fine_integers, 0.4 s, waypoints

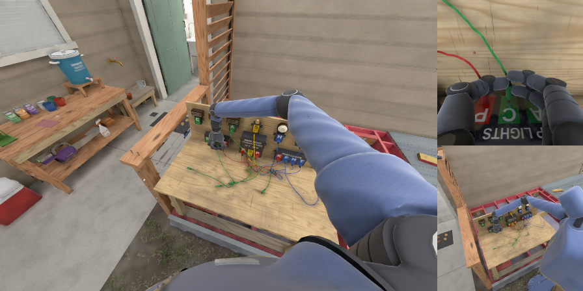R 908 -175 65, 5 -2 -100, 58 81 1, 0, tips 0 -14 158, 15 3 159, -15 13 160. Camera 139 -23 911, 68 -15 -72, -21 -98 0
90772,-17505,6479,9434,29428,-15,0,0,-1363,15826,1517,343,15931,-1517,1303,16015

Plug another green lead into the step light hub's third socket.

91575,-17978,6525,9429,29420,-21,0,0,-144,15077,1517,-532,15365,-1517,187,15398
